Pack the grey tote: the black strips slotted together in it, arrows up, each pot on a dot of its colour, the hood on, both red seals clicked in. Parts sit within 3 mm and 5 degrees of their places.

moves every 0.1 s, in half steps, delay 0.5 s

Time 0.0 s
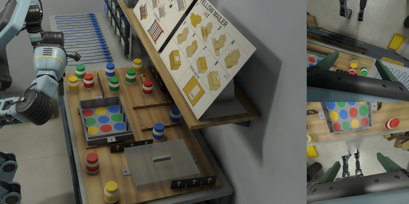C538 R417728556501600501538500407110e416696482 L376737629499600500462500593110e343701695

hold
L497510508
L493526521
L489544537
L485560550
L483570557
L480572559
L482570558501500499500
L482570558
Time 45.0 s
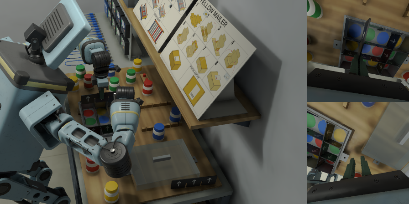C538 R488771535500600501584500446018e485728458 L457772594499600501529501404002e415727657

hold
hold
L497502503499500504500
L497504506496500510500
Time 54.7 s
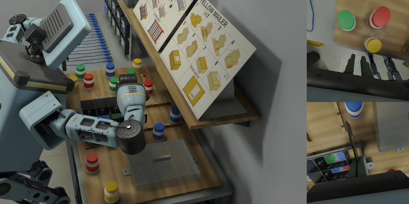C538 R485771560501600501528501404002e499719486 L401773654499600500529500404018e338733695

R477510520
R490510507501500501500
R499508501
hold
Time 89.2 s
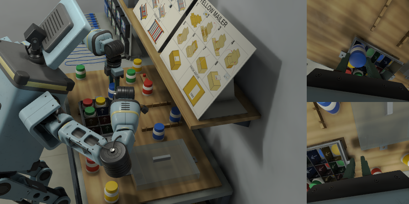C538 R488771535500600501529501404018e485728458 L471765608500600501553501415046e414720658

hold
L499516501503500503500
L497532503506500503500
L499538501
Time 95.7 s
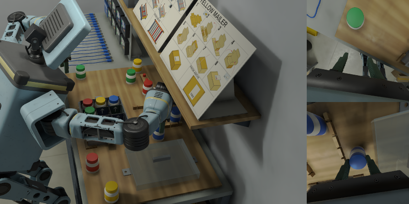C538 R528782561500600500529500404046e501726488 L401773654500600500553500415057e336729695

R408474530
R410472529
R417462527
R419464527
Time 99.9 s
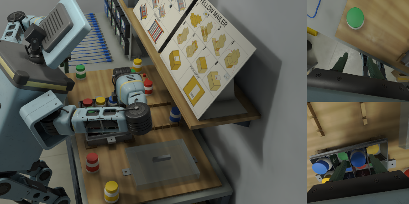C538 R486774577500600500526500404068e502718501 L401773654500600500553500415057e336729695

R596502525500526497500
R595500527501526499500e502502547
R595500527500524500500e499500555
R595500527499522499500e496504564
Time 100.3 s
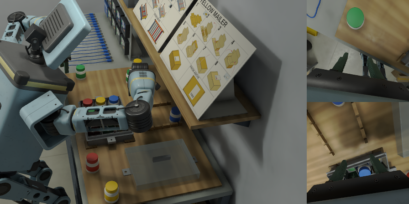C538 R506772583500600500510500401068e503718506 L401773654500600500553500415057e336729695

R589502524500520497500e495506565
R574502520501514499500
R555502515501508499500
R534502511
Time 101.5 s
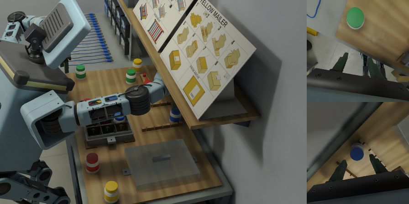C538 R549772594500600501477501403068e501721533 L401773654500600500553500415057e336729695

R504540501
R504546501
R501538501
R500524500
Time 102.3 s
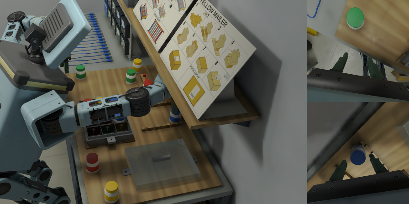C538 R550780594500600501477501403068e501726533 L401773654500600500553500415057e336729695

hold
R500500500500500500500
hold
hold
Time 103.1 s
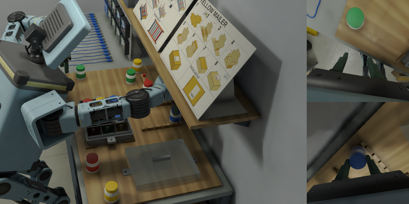C538 R550782594501600500477501403047e501727533 L401773654500600500553500415057e336729695

R425466493500504500500
R405478490500506500500
R397486490501508501500
R392490492500510503500e500480455
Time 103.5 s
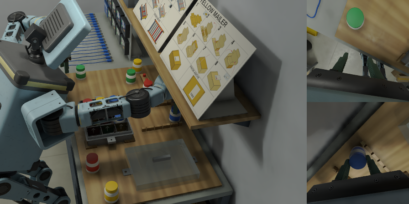C538 R548777594501600501477501403047e501724532 L401773654500600500553500415057e336729695

R391490493499512501500e497478463 L500500500
R392488492499512501500e497482472
R394482493501512501500e497484480
R402472493500510500500e494476489
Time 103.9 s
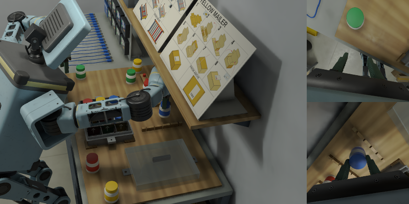C538 R529772592501600501473501404047e503720519 L401773654500600500553500415057e336729695

R411456493500508500500
R414450493499510501500
R411454493499510501500
R402470493501510501500
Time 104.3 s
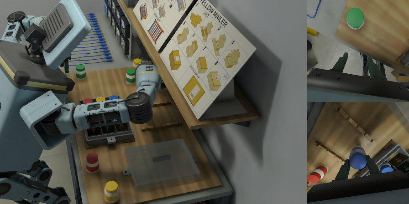C538 R506770591501600501465501406047e502715513 L401773654500600500553500415057e336729695

R397488493501510501500e490474516
R402504493e490478524
R415512495500504500500e492484528
R442518496e496494521
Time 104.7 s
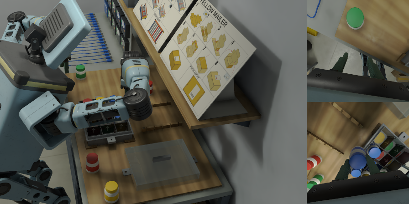C538 R486760589501600500458501409047e501709513 L401773654500600500553500415057e336729695

R469518497e499500513
R487516499499502501500
R494510500
hold
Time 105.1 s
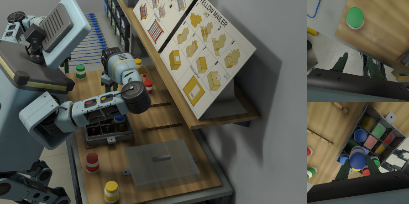C538 R466760587501600501454501411047e499704517 L401773654500600500553500415057e336729695

R499502501
hold
R500500500
hold
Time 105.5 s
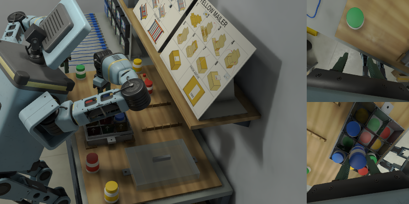C538 R461764587501600500453500412047e499705519 L401773654500600500553500415057e336729695

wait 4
R497514497
R493528496
R494536497
R497536500
R500544500
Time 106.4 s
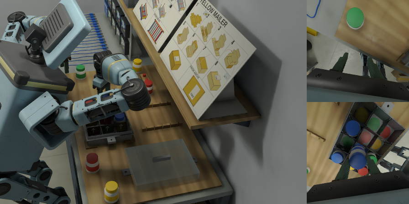C538 R461764587501600500453500412047e499705519 L401773654500600500553500415057e336729695

R501552499e506518506
R500542500e504516507
R500528500e504516504
R499516499e503508500
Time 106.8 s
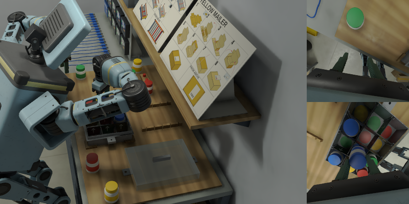C538 R460770587501600500453501412047e500708521 L401773654500600500553500415057e336729695

R499510499500500500510
hold
hold
hold
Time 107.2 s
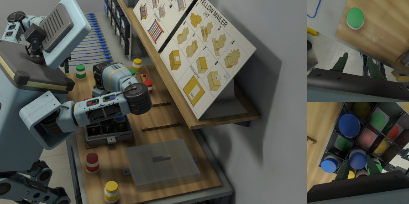C538 R460780587500600500453500412047e501712522 L401773654500600500553500415057e336729695

hold
hold
R500476500
R501454501
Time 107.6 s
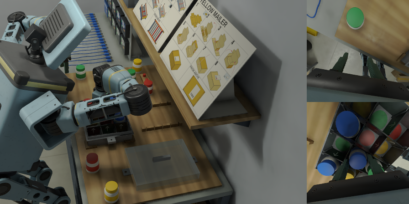C538 R460782586501600500453501412057e501713522 L401773654500600500553500415057e336729695

R501448501
R500458500501500501500
R500476500
R500492500
hold
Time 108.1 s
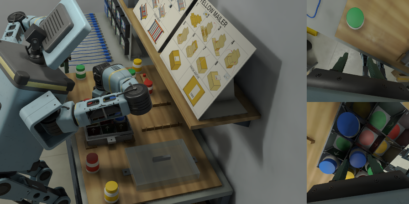C538 R460777586501600500453501412057e501711521 L401773654500600500553500415057e336729695

hold
B500500497
B499501489
B499502477
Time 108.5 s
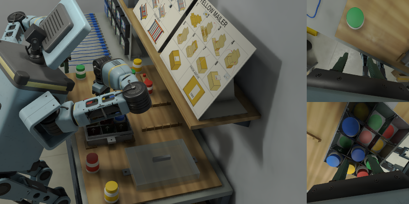C538 R460771587500600501453501412057e500708520 L401773654500600500553500415057e336729695

B498503464
B497503453
B497504444
B497505436
B496506430
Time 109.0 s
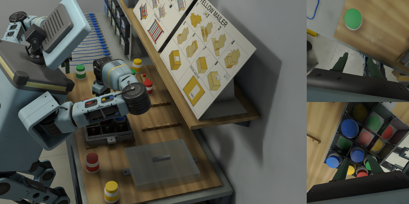C538 R461771584500600501450501414057e498708516 L404773653500600500550500414057e341729696

B496506427
B496506425
B496506424
R500500500 B496505427
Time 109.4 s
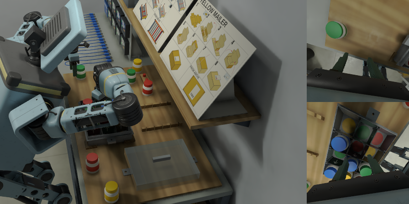C538 R463771568500600501436501423057e488708495 L418773647500600500535500406057e363729700

B497505431
B497505438
B497504447
B497503456
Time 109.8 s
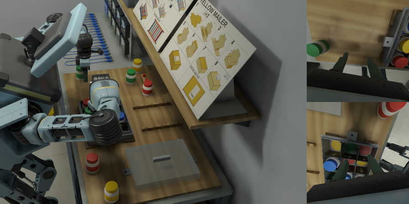C538 R461771548500600501420501440057e470709471 L436773634500600500513500401057e394729698

B498503466
B499502478
B500501491
hold
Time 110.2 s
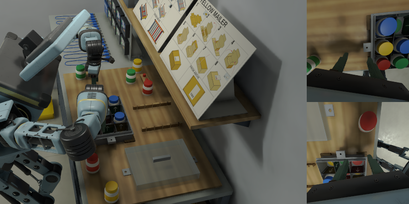C538 R456771532501600501410501456057e450708454 L448773621500600500494500400057e420729692

hold
hold
hold
R504502482500502500511
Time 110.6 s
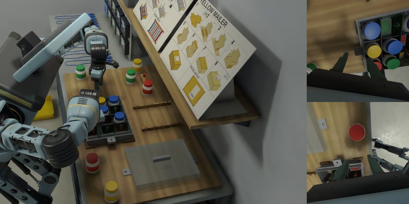C538 R454771526501600501407501463057e442708449 L452773616500600500486500401057e429729688

R508502460500504500500
R510504442500508500500
R510504433500512500500
R510502445500510500500
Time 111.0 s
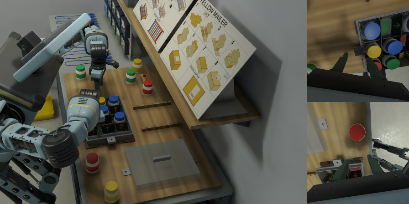C538 R454771526501600501407501462057e442708449 L452773616500600500487500401057e428729688

R507502462
R504502476500502500500
R503500486
R501500493e494494497
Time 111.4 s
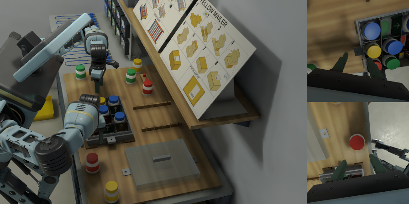C538 R456772515501600501405501468068e436712439 L452773616500600500487500401057e428729688

R501500496
hold
hold
hold
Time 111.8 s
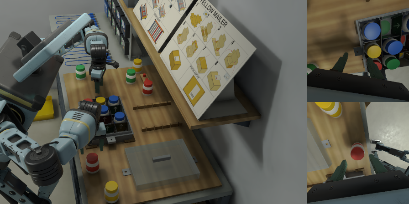C538 R457772508501600501405501470068e431714434 L452773616500600500487500401057e428729688

R501522499
R500542497
R500544497499500501500
R500534500
R500522500
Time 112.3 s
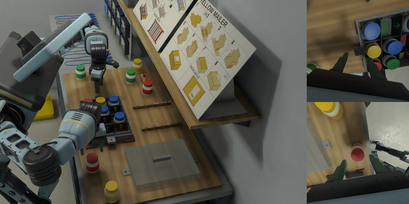C538 R457772508501600501405501470068e431713434 L452773616500600500487500401057e428729688

R500514500
R500506500
R500502500
hold
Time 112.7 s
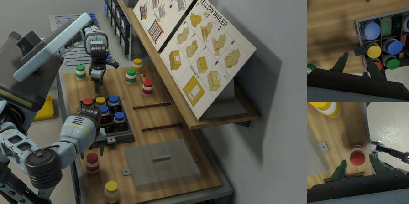C538 R457780507500600501405500470068e432717434 L452773616500600500487500401057e428729688

R500500500500500500471
hold
hold
hold
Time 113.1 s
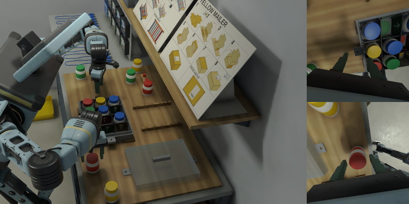C538 R457782507500600500405500470068e433718434 L452773616500600500487500401057e428729688

hold
hold
hold
R500500500500500500490
hold
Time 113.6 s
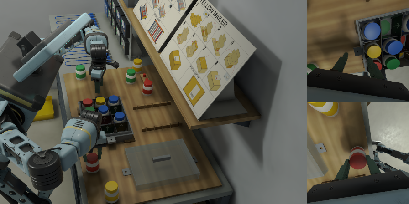C538 R457782507500600500404500470047e433718434 L452773616500600500487500401057e428729688

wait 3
R500474503
R500448508e497468508
R499430530
R497426557
R496442581
R495464596e547462580
R495480602e547468592
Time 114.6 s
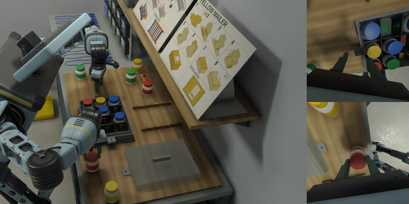C538 R457777508500600501404500470047e432715435 L452773616500600500487500401057e428729688

R495486605501500499500e543474596
R495492596e536482589
R495494582e526486576
R497496557
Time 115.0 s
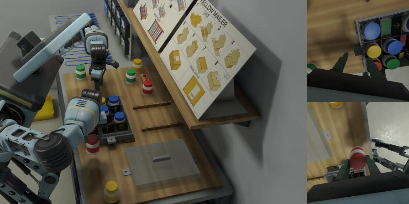C538 R456765524500600500405500470047e440706448 L452773616500600500487500401057e428729688

R500500534
R500504514
R500508503
hold
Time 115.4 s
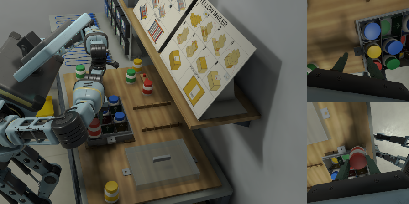C538 R455763545500600500405500470047e448701468 L452773616500600500487500401057e428729688

R500502500
R500500500
hold
hold
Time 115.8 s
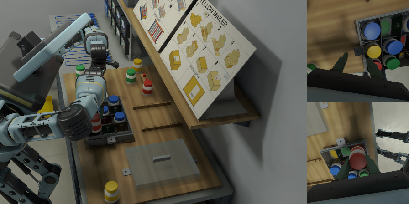C538 R455764550500600501405501470047e450702472 L452773616500600500487500401057e428729688

R496514501
R492528503499500501500
R494534503
R499536501
R499546499
R499552499
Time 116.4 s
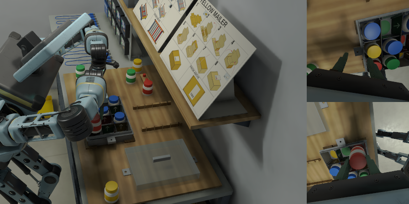C538 R455765550500600501405501470047e450702472 L452773616500600500487500401057e428729688

R500542500
R500526500
R500514500e500498503
R500510500500500500510e500498503
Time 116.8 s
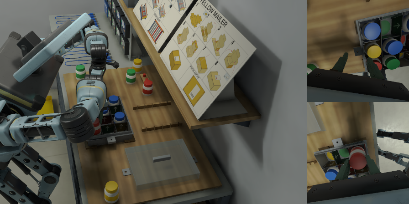C538 R454773550500600500405500470047e452707473 L452773616500600500487500401057e428729688

hold
hold
hold
hold
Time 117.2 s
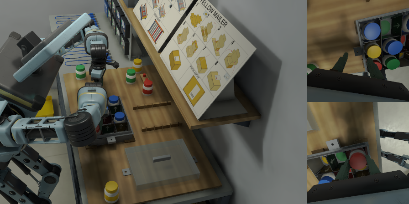C538 R454781550500600500404500470047e453710474 L452773616500600500487500401057e428729688

hold
R500480497500500500511
R501460490
R511456466
R521466436
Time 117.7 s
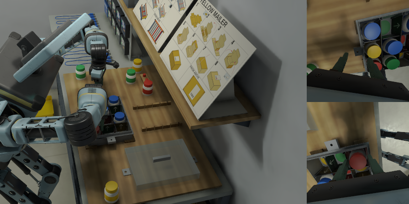C538 R454782550500600500405500470057e454710474 L452773616500600500487500401057e428729688

R527478416
R529488408e464504417
R531496407e460508418
R531500407e459516422
